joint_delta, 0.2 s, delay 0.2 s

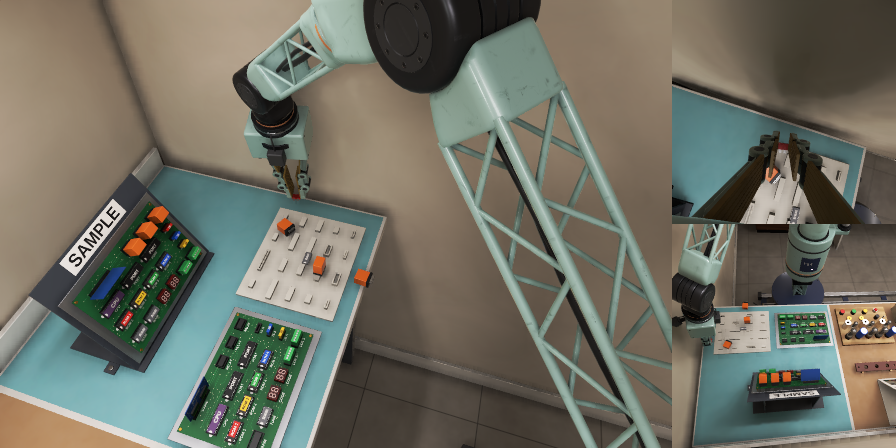R joints 35 44 88 -14 44 54, 733 -560 81, -2 -19 -98, -98 -18 6, 19. Torso joints 28. Camera 388 162 907, 20 -60 -77, -95 -31 -1

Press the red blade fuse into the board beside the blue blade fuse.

R503500489562530131497
